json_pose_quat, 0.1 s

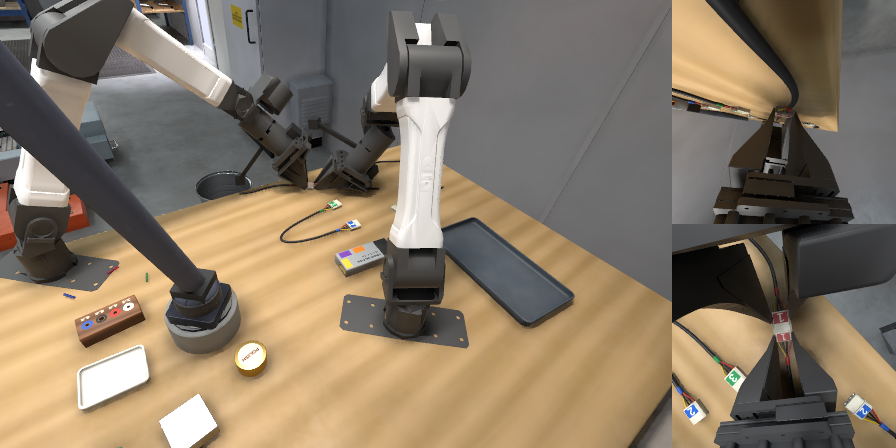R 400 -102 14, -8 53 -85, 99 16 1, 20. L 395 -65 13, 10 -74 -66, 99 14 -1, 22. Camera -273 -209 464, 76 7 -64, 13 -99 6
{"right": {"position": [0.400, -0.102, 0.014], "rotation": [0.208, -0.622, -0.732, -0.183], "gripper": 0.020}, "left": {"position": [0.395, -0.065, 0.013], "rotation": [0.306, 0.596, 0.691, -0.272], "gripper": 0.022}}

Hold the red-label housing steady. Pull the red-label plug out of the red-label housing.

{"right": {"gripper": 0.010}, "left": {"position": [0.394, -0.066, 0.013], "gripper": 0.012}}
